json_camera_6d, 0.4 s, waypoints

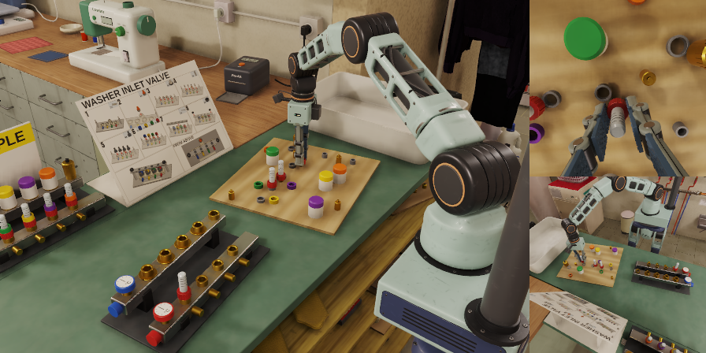R 108 -60 1490, 2 86 51, 33 -49 81, 25. Base. Camera 765, -1 -85 -52
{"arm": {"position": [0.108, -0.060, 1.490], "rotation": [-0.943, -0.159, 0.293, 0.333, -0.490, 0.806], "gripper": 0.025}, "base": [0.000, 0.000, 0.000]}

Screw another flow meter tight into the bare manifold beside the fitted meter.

{"arm": {"position": [0.108, -0.065, 1.487], "rotation": [-0.943, -0.159, 0.293, 0.333, -0.491, 0.805], "gripper": 0.000}, "base": [0.000, 0.000, 0.000]}
